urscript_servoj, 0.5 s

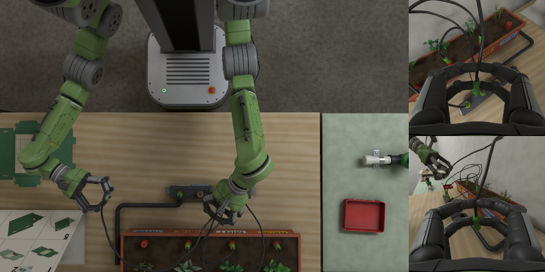R joints 27 -8 59 48 118 -104 41, 603 -183 186, 52 85 -8, 86 -52 3, 0, tips 19 -8 130, 18 6 130, -18 11 128, -18 -12 129. L joints 5 -20 88 53 54 -97 81, 632 144 205, 64 -35 -68, -57 -81 -12, 0, tips 19 9 130, 18 -5 130, -18 -12 129, -18 11 129. Torso joints 671. Base. Camera 420 132 1183, -2 -2 -100, 0 100 -2
servoj([0.4691, -0.1334, 1.0313, 0.8357, 2.0523, -1.8237, 0.7086]) # right
rq_move(255) # right
set_thumb([0.019, -0.008, 0.130]) # right
set_index([0.018, 0.006, 0.130]) # right
set_middle([-0.018, 0.011, 0.128]) # right
set_ring([-0.018, -0.012, 0.129]) # right
servoj([0.0929, -0.3524, 1.5369, 0.9328, 0.9443, -1.6886, 1.4115]) # left
rq_move(255) # left
set_thumb([0.019, 0.009, 0.130]) # left
set_index([0.018, -0.005, 0.130]) # left
set_middle([-0.018, -0.012, 0.129]) # left
set_ring([-0.018, 0.011, 0.129]) # left
set_torso([0.671])
set_base([0.000, 0.000, 0.0000])

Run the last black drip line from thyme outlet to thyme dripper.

servoj([0.4068, -0.1210, 1.0118, 0.8442, 2.0325, -1.6440, 0.6456]) # right
set_thumb([0.019, 0.009, 0.117]) # right
set_index([0.018, -0.020, 0.109]) # right
set_middle([-0.018, -0.013, 0.111]) # right
set_ring([-0.018, 0.013, 0.111]) # right
servoj([-0.0074, -0.5713, 1.3285, 1.2273, 0.8498, -1.0514, 1.2328]) # left
set_thumb([0.019, -0.008, 0.117]) # left
set_index([0.018, 0.019, 0.110]) # left
set_middle([-0.018, 0.013, 0.111]) # left
set_ring([-0.018, -0.013, 0.111]) # left
